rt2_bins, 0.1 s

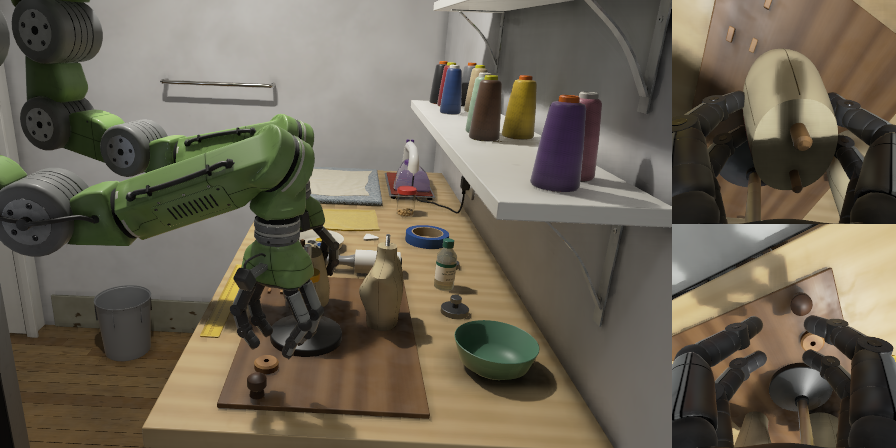R 473 -241 1004, 0 0 -100, -87 50 0, 36, tips 19 -26 147, 18 26 146, -18 26 146, -18 -26 146. L 530 29 985, 14 4 -99, 96 26 14, 66, tips 19 42 146, 18 -40 147, -18 -40 146, -18 42 146. Base. Camera 460 -918 1410, 13 94 -33, 99 -12 4

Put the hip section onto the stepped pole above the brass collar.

0 128 128 128 128 128 128 182 128 128 128 128 128 128 128 128 128 128 128 128 131 123 147 130 126 119 151 128 128 128 128 128 128 128 128 128 128 128 128 128 128 128
